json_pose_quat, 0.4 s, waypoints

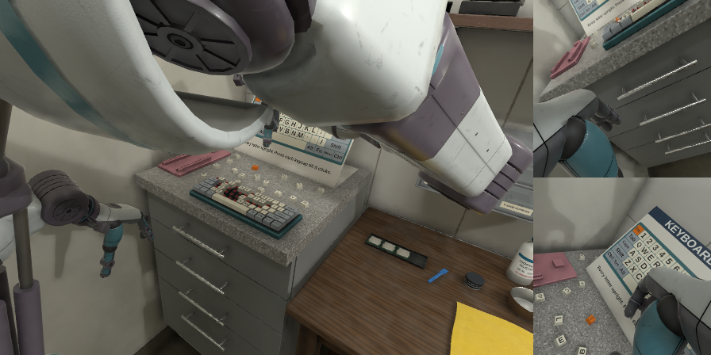R 662 -25 1005, -1 1 -100, 96 26 -1, 33, tips 23 19 144, 25 90 136, 8 54 93. L 292 200 782, 2 2 -100, -100 1 -2, 119, tips 22 14 152, 30 -130 154, 6 -130 154. Base. Camera -162 -305 1332, 84 28 -47, 35 -93 7
{"right": {"position": [0.662, -0.025, 1.005], "rotation": [0.004, -0.607, -0.795, 0.000], "gripper": 0.033, "thumb": [0.023, 0.019, 0.144], "index": [0.025, 0.090, 0.136], "middle": [0.008, 0.054, 0.093]}, "left": {"position": [0.292, 0.200, 0.782], "rotation": [0.013, -0.702, 0.712, 0.001], "gripper": 0.119, "thumb": [0.022, 0.014, 0.152], "index": [0.030, -0.130, 0.154], "middle": [0.006, -0.130, 0.154]}, "base": [0.000, 0.000, 0.000]}

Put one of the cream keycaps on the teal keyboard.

{"right": {"position": [0.672, -0.048, 0.969], "rotation": [0.002, -0.658, -0.753, -0.001], "gripper": 0.014, "thumb": [0.024, 0.033, 0.134], "index": [0.025, 0.080, 0.135]}, "left": {"thumb": [0.021, 0.014, 0.152]}}
